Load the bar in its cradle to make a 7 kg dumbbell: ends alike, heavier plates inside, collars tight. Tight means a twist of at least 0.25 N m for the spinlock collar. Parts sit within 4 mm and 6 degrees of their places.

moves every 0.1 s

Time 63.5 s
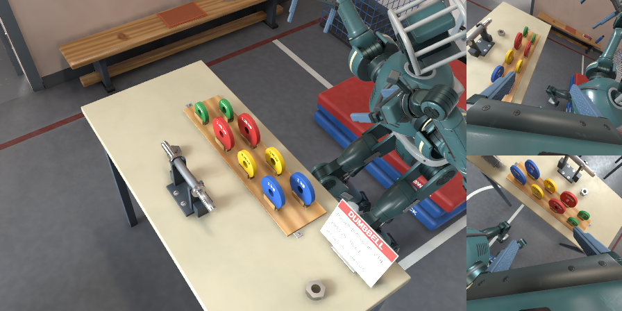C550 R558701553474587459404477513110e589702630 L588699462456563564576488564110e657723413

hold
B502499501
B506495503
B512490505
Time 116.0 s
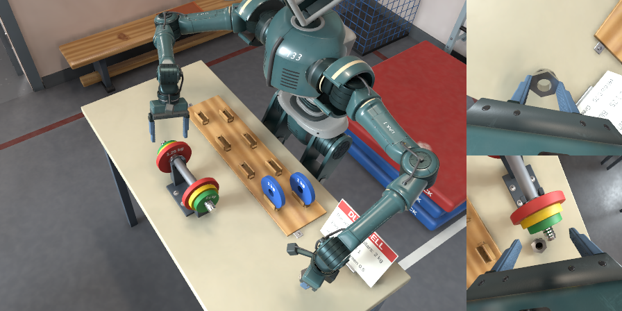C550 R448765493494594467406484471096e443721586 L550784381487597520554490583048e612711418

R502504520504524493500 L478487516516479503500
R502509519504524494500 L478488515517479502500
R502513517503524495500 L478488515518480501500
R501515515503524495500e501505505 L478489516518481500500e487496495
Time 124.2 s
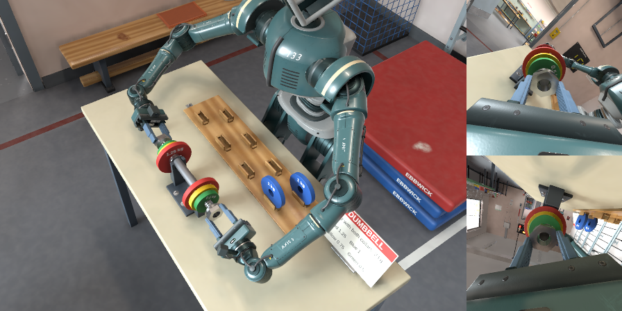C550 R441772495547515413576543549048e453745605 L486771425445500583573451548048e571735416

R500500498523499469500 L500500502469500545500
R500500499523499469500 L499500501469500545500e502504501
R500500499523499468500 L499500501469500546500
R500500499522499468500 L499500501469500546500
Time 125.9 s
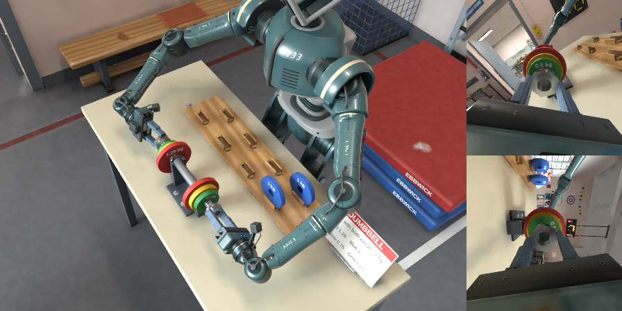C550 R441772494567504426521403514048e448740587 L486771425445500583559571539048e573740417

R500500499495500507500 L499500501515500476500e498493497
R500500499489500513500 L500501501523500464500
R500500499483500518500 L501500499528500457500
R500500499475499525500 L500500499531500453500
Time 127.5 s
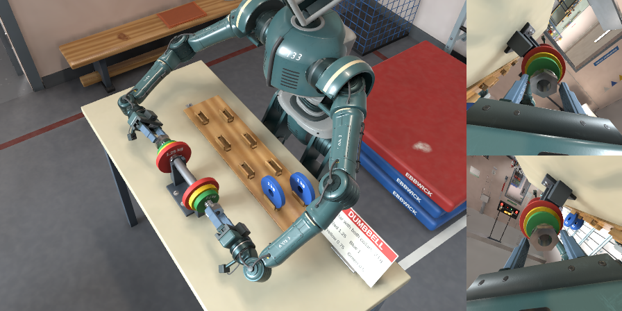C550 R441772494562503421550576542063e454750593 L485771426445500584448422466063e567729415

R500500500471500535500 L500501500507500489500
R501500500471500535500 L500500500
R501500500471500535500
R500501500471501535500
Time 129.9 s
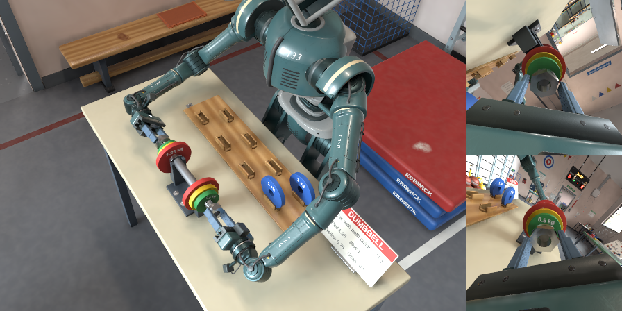C550 R441772493555501417441430460054e465766591 L485771426445500583441429461058e567729415

R500500500516500477500 L500501501485500523500
R500499500528500460500 L500500501473500540500
R501499500534500451500 L500500501467500549500e504505500
R501499500535500450500 L500500501466500551500
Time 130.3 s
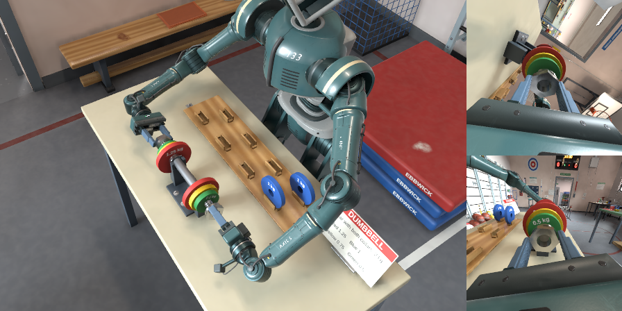C550 R442772493555501416420471447053e463764593 L485771426445500583475404484048e568731415

R500499500534500450500 L500500501466500551500
R500499500534500450500e490488504 L500501501467500551500e503506501
R500499500535500450500 L500501501466500551500
R500499500535500450500 L500501501466500551500
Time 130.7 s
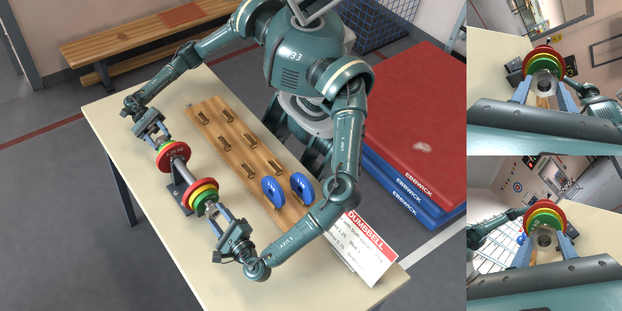C550 R442772493555500417436565458048e460759595 L485771426445500583554424536048e570733416

R500499500535500450500 L500501501467500551500
R500499500535500450500 L500501501466500551500e501506501
R500499500535500450500 L500501501466500551500
R500500500536500450500 L500501501466500551500
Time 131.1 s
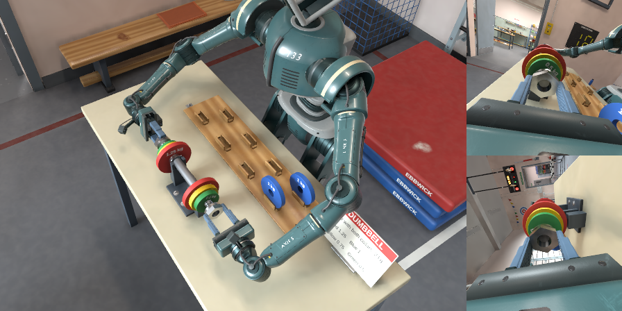C550 R442772493555499417502600501048e457755596 L485771426445500583583502555048e571736416

R500500500536500450500 L500501501466500551500
R500500500534500454500 L499501501469500548500
R500500500522499471500 L500501501480500531500
R500500500510499489500
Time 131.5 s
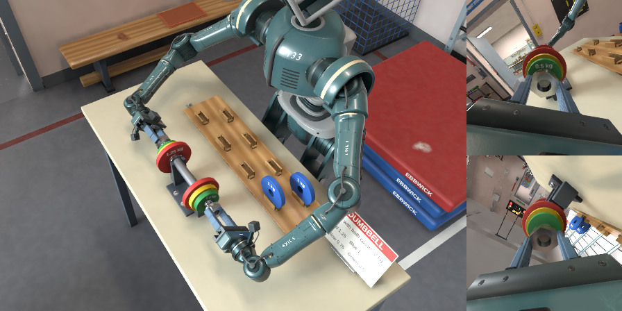C550 R442772493554499416559571538048e455752597 L485771426445500583560570539048e573740417

R500500500503499499500 L500501500499500502500
hold
hold
R500500501494499512515 L500500500507500489515e498495498
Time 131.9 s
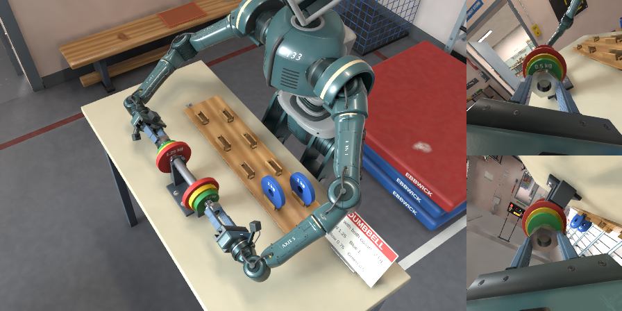C550 R442772493554499416560570539048e455752597 L485771426445500583558572538048e573740417

R500500501486499524500 L500500500515500477500
R500501500478500536500 L499500500524500465500
R501501500472500543500 L499500500529500457500
R500501500469500547500 L500500500531500453500
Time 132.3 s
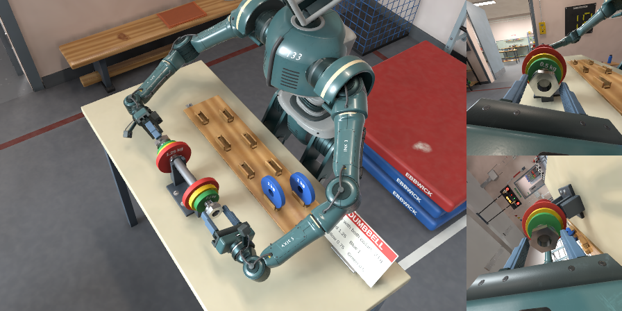C550 R442772493554501416528594519063e457754597 L485771427445500583579534552063e572738417

R500501500469500547500 L500499500531500452500e495490496
R500501500469500547500 L500500499532500452500
R500500500468500547500 L500500499532500452500
R500500500468500548500e506508498 L500500500531500452500
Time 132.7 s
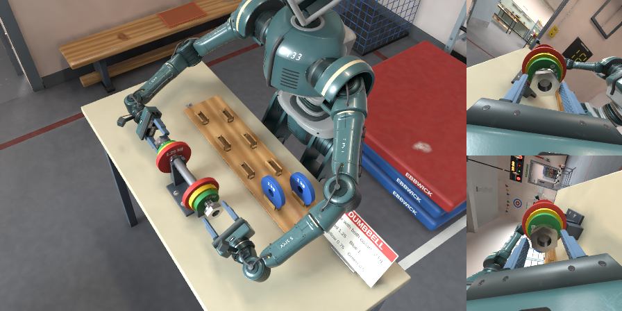C550 R442772493554501416453584471063e460759596 L485771426445500584570445546063e570735416

R500500500468500548500 L500500500531500452500
R499500500468500547500 L500500500531500453500
R500500499468500547500 L500501500532500452500e495492499
R500500500468500547500 L500500500532499452500
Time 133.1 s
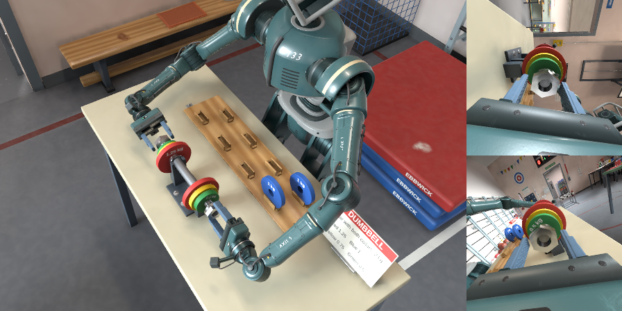C550 R442772493553501415416515448063e463762595 L485771426445500584512401508063e568732415

R500500500468500547500 L500499500531500453500
R500500500468500547500 L501500500531500452500
R500499500470499544500 L500500500529500456500
R500500500481499528500 L500500500519500472500e496493500
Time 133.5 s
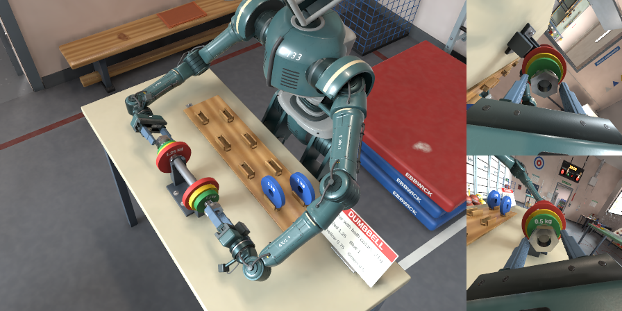C550 R442772493553499415433439458063e466766592 L485771426445501583449421467063e567729415

R500500500493500511500 L500500500507500489500
hold
hold
hold
hold
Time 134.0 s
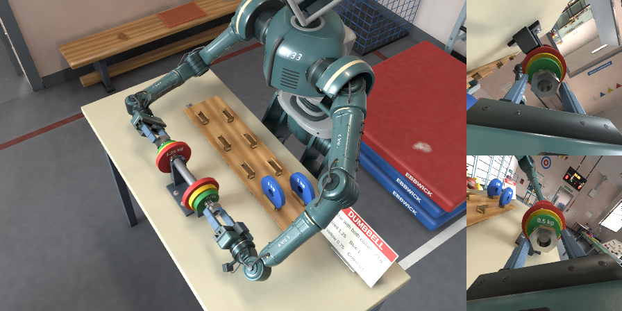C550 R442772493554499416439430462063e466766591 L485771426445501583441429462063e566728415

R500500500501500498475 L500500500499500502475
R500501500504500493500 L500500500496500507500
R500501499515500477500 L499500500485500523500
R500500499527500460500 L499500500473500540500
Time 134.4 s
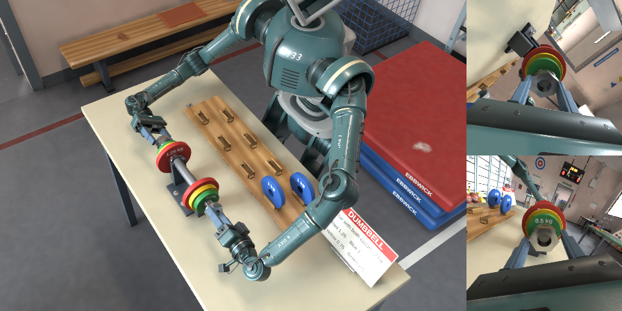C550 R442772493553499415426452454062e466766592 L485771426445500583459413473048e567729415

R500499500533499451500 L500500500467500549500
R500500500534499449500 L500500500466500551500
R500500500534500449500e491489506 L500500500466500551500e503505501
R500500500533500450500 L500500500466500550500
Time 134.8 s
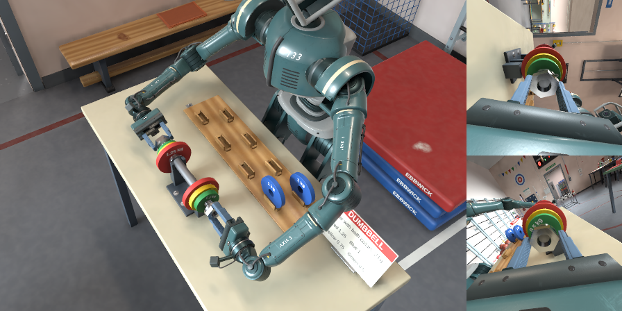C550 R442772493553499415422537450055e463762594 L485771427445500583531407521048e569732415

R499500500534499449500 L500501500466500551500
R499500500534499449500 L500501500466500551500
R499500499534499449500 L500501500466500551500e503506501
R499500499534500449500 L500501500466500551500
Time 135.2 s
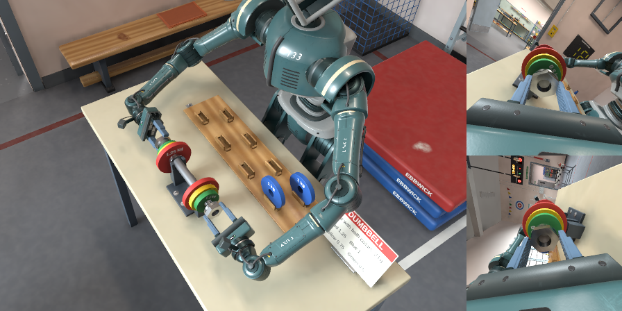C550 R442772493554500416466592478055e459758596 L485771427445500583576460551048e571735416

R499500499533500449500 L499501500466500550500
R499500499533500449500 L499501500466500550500
R499500499534500448500 L499501500466500551500e501506502
R499500499531500452500 L499501500469500547500
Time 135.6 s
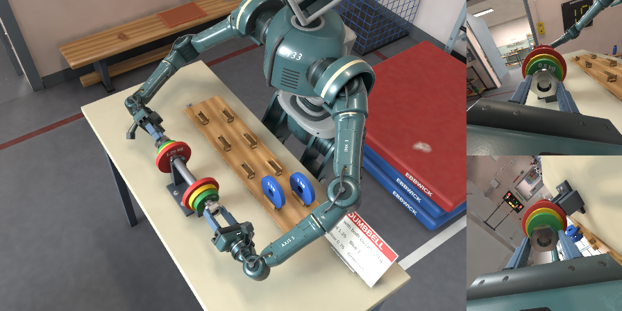C550 R442772492554500416539589524055e456754597 L485771427445500583574546549048e572738417

R499500500520500469500 L499501500480500530500
L499501500492500511500
R499501500501500498500
hold
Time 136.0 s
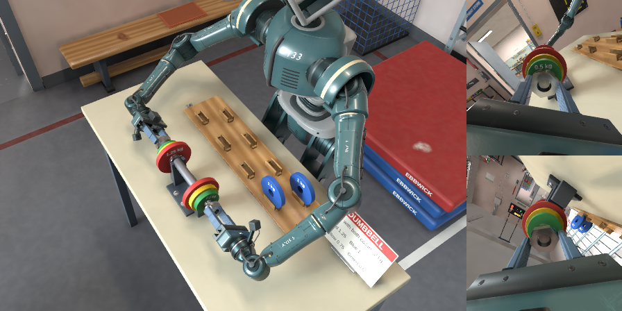C550 R442772492554500416561570538055e455752597 L485771427445500583558572538048e573739417

R499501500498500502510 L499501499501500498515
R499501500492500511508 L499501499507500489500
R499500500484500523500 L499501499514500478500
R501500500477500535500 L500499500523501466500
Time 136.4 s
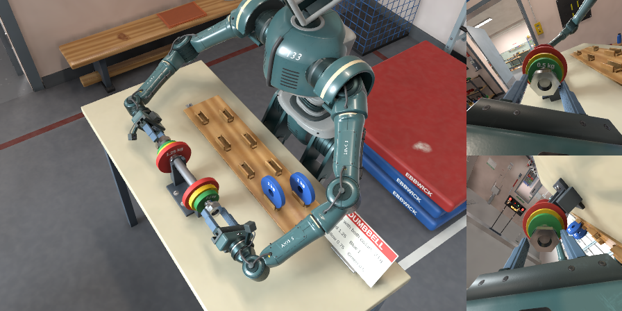C550 R442772492554499416542587526063e456753597 L484771427445501583572552547063e572739417

R501500500472500544500 L500499501529501457500
R500500499469500547500e504507498 L499499500531500453500e496491497
R500500500468500547500 L499500500531500453500
R500500500468500548500 L500500499531500452500
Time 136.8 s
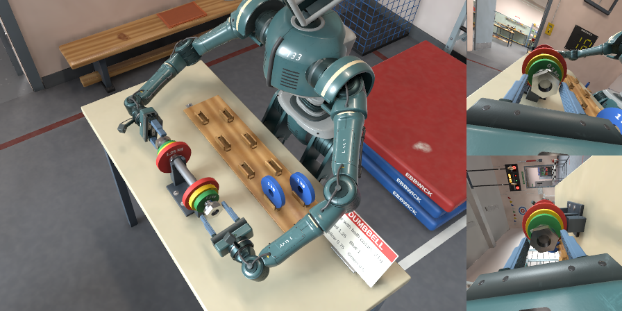C550 R442772492554500416476596485063e458757596 L484771427445500584581474553063e570736416

R500500500468500548500 L500501500531500452500
R500500500468499548500 L500500500532500452500e497491499
R500501500469500547500 L500500500532500453500
R500500500469500547500 L500500500531500453500
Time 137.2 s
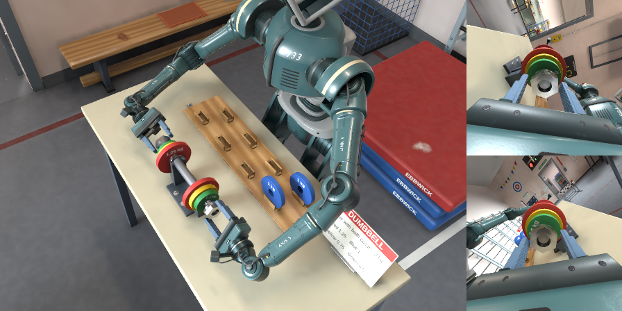C550 R442772492554500416424544452063e461760594 L484771427445500584538411525063e569733416

R500500500468500547500 L500500500531500452500
R500500500468499548500 L500500500531500452500e498491499
R500501500468499547500 L500500499531499452500
R500499500468500547500 L500500500532500453500
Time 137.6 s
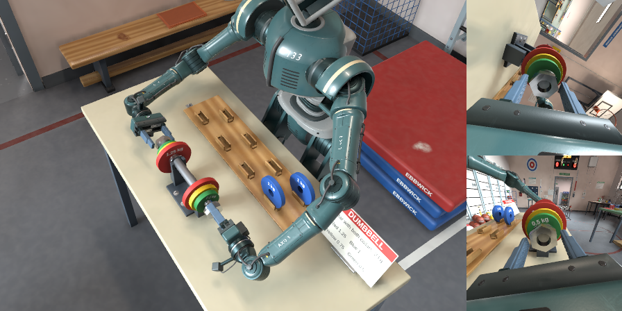C550 R442772492554500416422463449063e464764592 L484771427445500583471406481063e568730415

R500500500470500544500 L500500500530500456500e496493500
R500500500481500528500 L500500500519500471500
R500500499493500511500
R500500500
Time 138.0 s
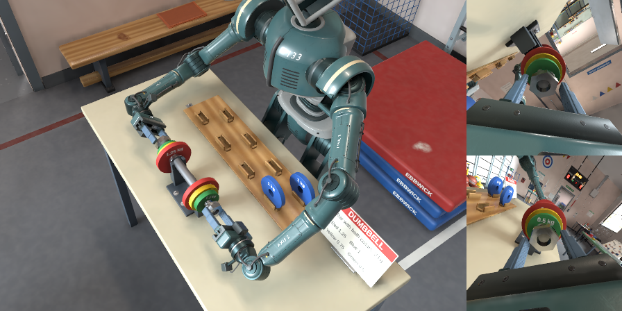C550 R442772492554501416441429462063e466766591 L484771427445500583442428461063e566729415

hold
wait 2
L501501500
hold
hold
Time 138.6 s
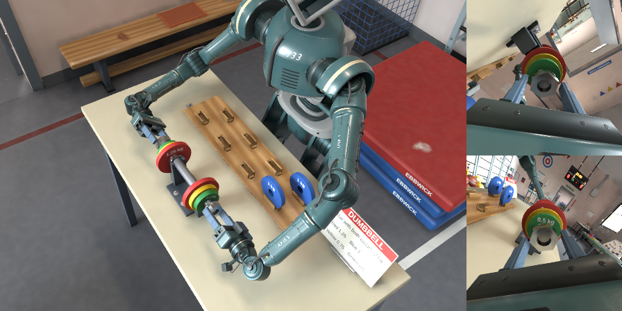C550 R442772492554501416441429461063e466766591 L485771427445500583442428462063e567729415

hold
R500500500501500498475 L500500500499500501475
R500499500504500494500 L500500500496500506500
R501499500515500477500 L500499501485500523500
R501499500527500460500 L500499501473500540500
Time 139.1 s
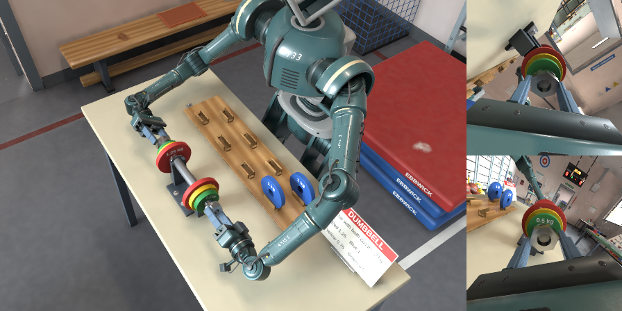C550 R442772492554501416431442455056e465766591 L485771427445500583453417469049e567729415

R501499500533500451500 L500500501467500549500e505505501
R500498500534500450500 L500500501466500550500
R500498499534501449500 L500500501466500551500
R500498499534501449500 L500500501466500551500e504506501
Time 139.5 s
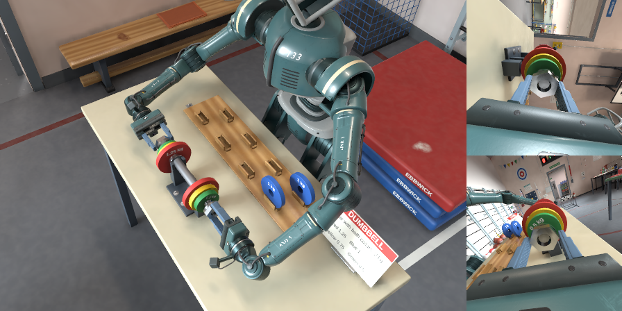C550 R442772492555501416419526447055e462762594 L484771427445500583523404515048e569732415

R500498499534501449500 L500501501466500550500
R499498499534501449500e491488506 L500501501466500550500
R499498499534501449500 L500501501466500550500
R499499499535501450500 L500501501466500550500
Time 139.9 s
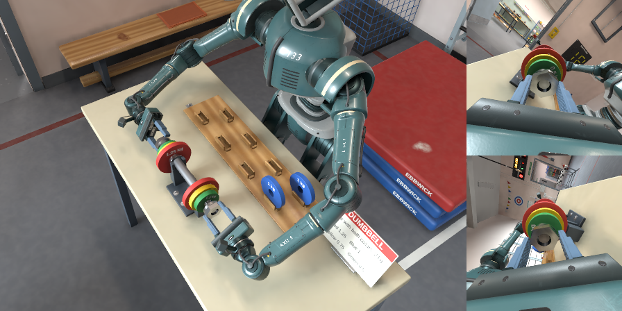C550 R443772492555500416466591477055e459758595 L484771427445500583576459550048e571735416

R499499498535501450500 L500501501466499551500e503506501
R499499498535501450500 L500501501466499551500
R499500499535501450500 L499501501466499551500
R499500499533501453500 L499501500468499547500
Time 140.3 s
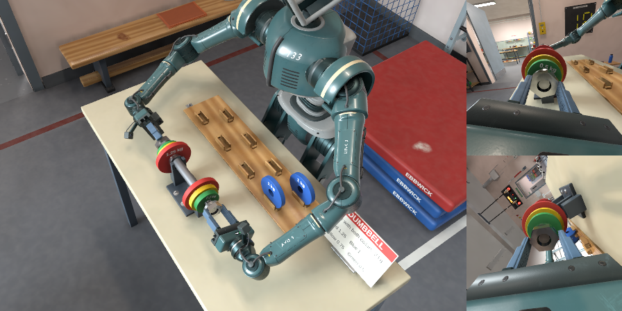C550 R443772492554499416529594518055e456753597 L485771428445500583578535552048e572738417

R499500499522501470500 L499501500480499530500
L499501500493499511500
hold
L499501500500500500500
hold
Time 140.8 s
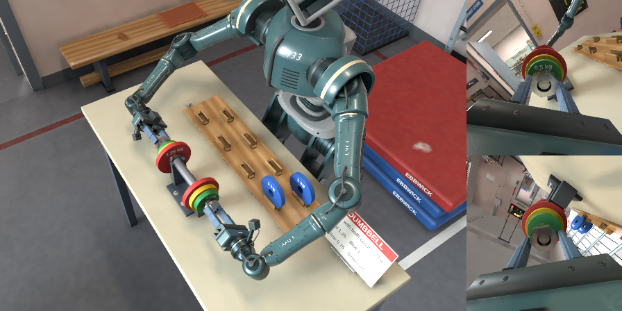C550 R442772492553500415560570538055e455752597 L485771428445500583558572538048e573740417

hold
L500500500500500500500
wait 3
R499501500493500512510 L499501500507500489515
R500501500484500524508 L498501499515500477500
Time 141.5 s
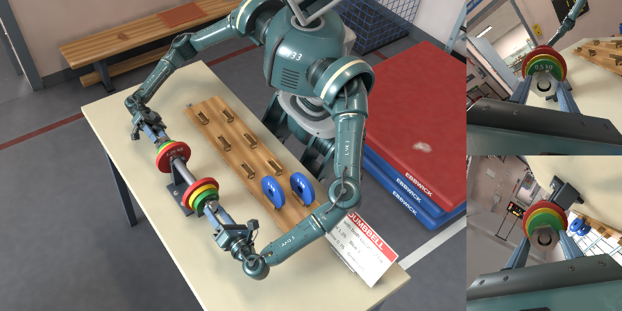C550 R442772492553501415552579533064e455752597 L484771428445500583565563543055e573740417

R501502500477499536500 L498500499523500465500
R501501500472499544500 L499499500528500457500
R500501500469499548500 L500500500531500453500e498491498
R500501500469500547500 L500500500532499453500
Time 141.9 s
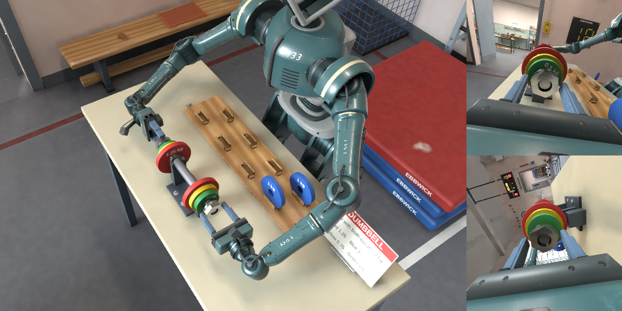C550 R442772492554501416501600502063e458756596 L484771428445501583583504555063e572737417

R500501500469500547500 L499500499531499453500
R501500500468499548500 L500500500531500452500
R500500500468499548500 L500500500532500452500e493491497
R500500500468500547500 L500501500532500452500
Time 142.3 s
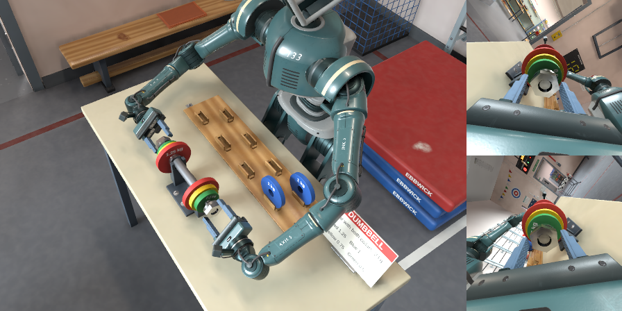C550 R442772492554501416433561458063e461760595 L484771427445501583552422535063e570734416

R500501499468500547500 L500501500531500453500
R500500499468499548500 L500501500531500452500
R500500500469499547500 L500500500531500453500
R500500500468500547500 L500500500532500452500e494493499
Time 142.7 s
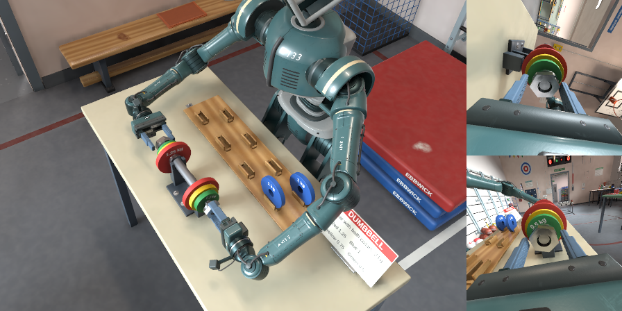C550 R442772492554501416417483447063e464764592 L484771428445501584487401492063e568732416

R500500500468500547500 L500500500532500453500
R500500500470500544500 L500500500529500456500
R500499500481499528500 L500500500518500472500
R500500500 L500500500507500489500
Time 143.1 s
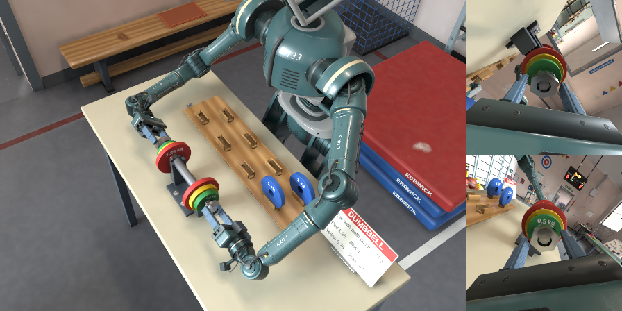C550 R442772492554500416441429462063e466767590 L484771428445500584442428463063e566730415

R500500500499500502500 L500500500
hold
R500500500
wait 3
R500500499
hold
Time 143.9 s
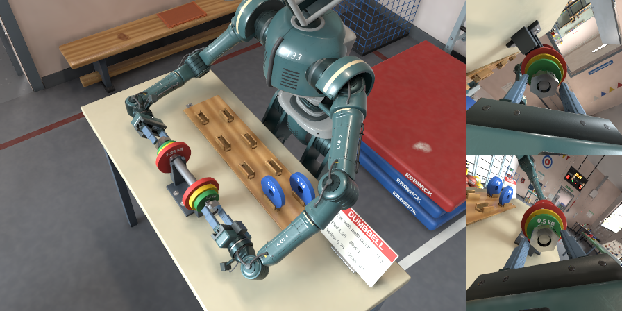C550 R442772492554500416441429462063e466767590 L484771428445500584442428462063e566730415

hold
hold
R500499500501500498475 L501500500499500501475
R500499500504500494500 L501499501496500506500
R500500500515500477500 L500499501485500523500
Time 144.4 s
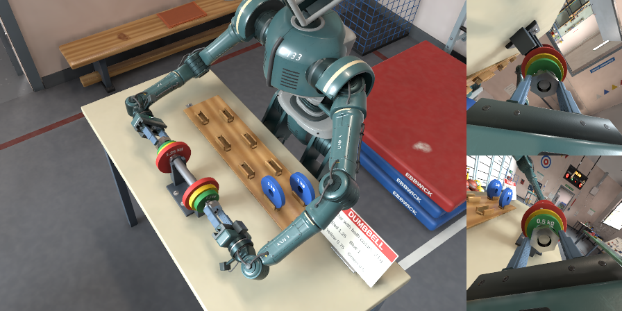C550 R442772491554500416438432460056e466767590 L484771428445501584444425464050e567730415

R500499500527500460500 L500499501474500540500e504503500
R500499500533500451500e491489508 L500500501468500549500
R500499499534500449500 L500500501467500551500
R500499499534500449500 L500500501467500551500
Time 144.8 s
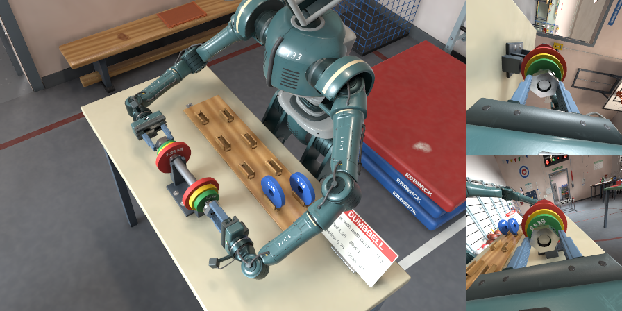C550 R443772491554500416417514446055e463763593 L484771428445501583512401509048e569732415

R500499499534500449500 L500500501467501551500
R500499499535500449500 L500500502467501552500e502507502
R500499499535500449500 L500500502467501552500
R500499499534501449500 L500500501467501552500
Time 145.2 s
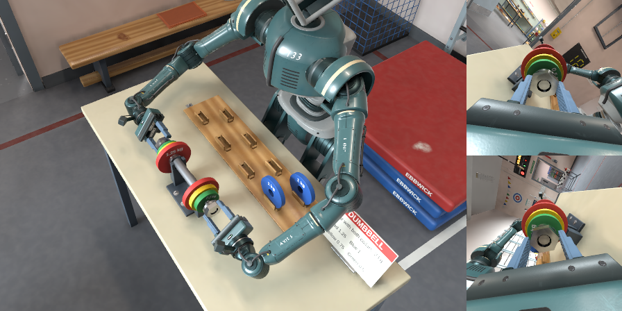C550 R443772491554500416457586472055e460759594 L484771428445501583572450549048e571734416

R500499499534501449500 L500501501468502552500
R500499499535500449500 L500501501468502551500e499508503
R500499499535500449500 L500501501467502551500
R500499499534500450500 L500501501467502551500
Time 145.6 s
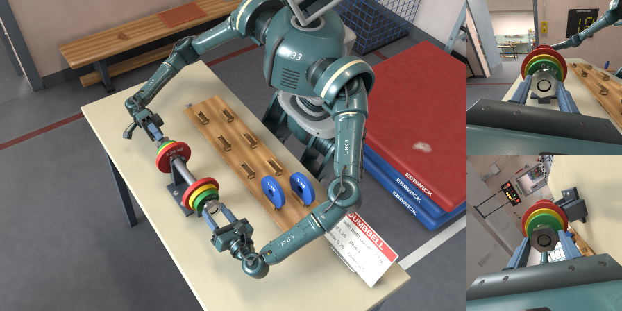C550 R443772491554500416529594519055e457755596 L484771428445501583578535552048e573738417

R500500499532500453500 L500501501469502548500
R499500499521500469500 L500501501480502531500
R499500500
hold
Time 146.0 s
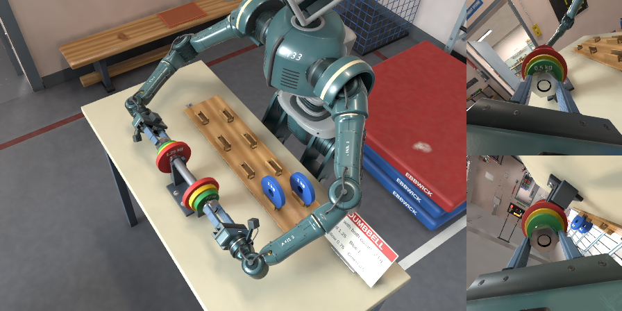C550 R443772491554500416560570539055e455753596 L484771428445500583559571538048e573741418

L500500500500501500500
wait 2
R499500500493500512510 L499500500507501489515e496495499
R499500500484500524508 L499500500515501477500
R500501500476500536500 L499500500523501466500
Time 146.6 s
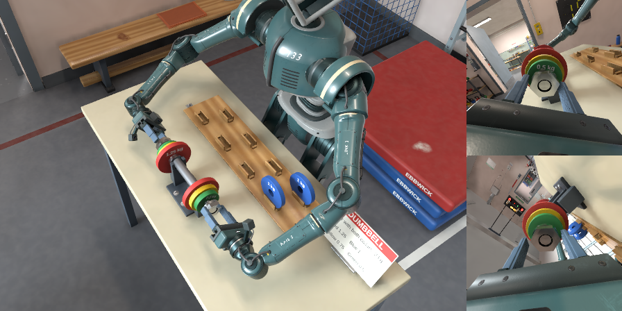C550 R443771491554500416548583530066e456753596 L484771428445500584569557545060e572739417

R501502500472500543500 L500500500529500458500
R500501500469500547500 L500499500531500453500
R500501500469500547500 L500500500531500452500e496491497
R500501500469500547500 L500501500531500453500
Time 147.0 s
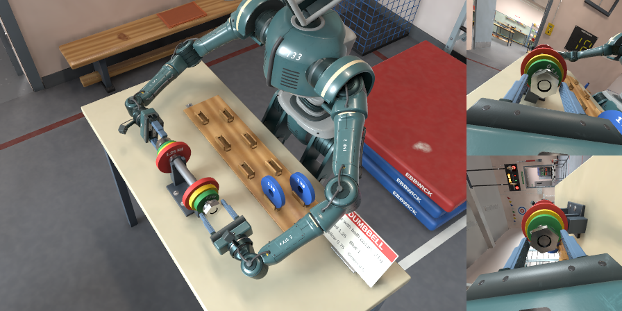C550 R443772491554500416476596485063e459758595 L484771428445500584580473553063e571737417

R500500500468500547500 L500500500531500453500
R500500500468500548500 L500500500532500453500
R500500500468500548500e505507497 L499500500532500452500e496491498
R500500500468500547500 L500500500531500452500
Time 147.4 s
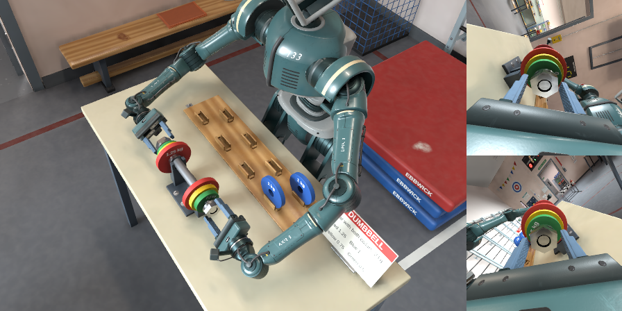C550 R443772491554500416424543452063e462761594 L484771428445500583537410524063e570734416

R500500500468500547500 L500500500531500452500
R500500500469500547500 L500501499531499453500
R500500500469500547500 L500500500532499453500e496492498
R500500500468499548500 L500500500532500452500
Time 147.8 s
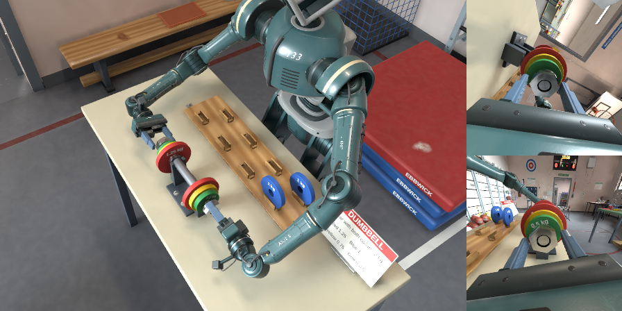C550 R443772491554500416422463450063e465765591 L484771428444500583470407480063e569731415

R500500500470499544500 L500500500529500456500
R500499500481500528500 L500500500518500472500
R500500500493500511500 L500500500507500489500
L500500500
